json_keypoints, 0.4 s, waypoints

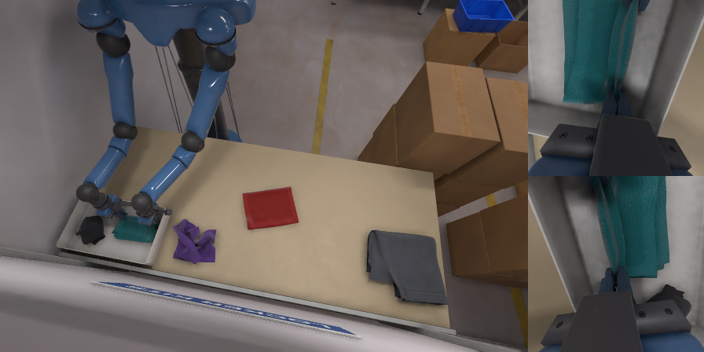R 651 -183 39, 11 17 -98, 99 0 11, 9. L 650 -36 38, 11 -18 -98, -99 0 -11, 8. Base. Camera 848 521 1186, -41 -7 -91, -18 98 0
{"right": {"points": [637.7, -204.1, 156.6, 636.1, -183.1, 37.5, 665.3, -183.2, 40.7]}, "left": {"points": [637.5, -14.8, 155.6, 636.8, -35.9, 36.7, 664.2, -35.9, 39.7]}, "base": [0.0, 0.0, 0.000]}

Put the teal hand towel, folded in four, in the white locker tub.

{"right": {"points": [640.2, -204.6, 154.0, 626.6, -183.7, 34.5, 671.9, -183.8, 37.9]}, "left": {"points": [640.7, -15.2, 153.4, 623.5, -36.0, 33.6, 674.8, -36.2, 37.3]}, "base": [0.1, 0.0, 0.000]}
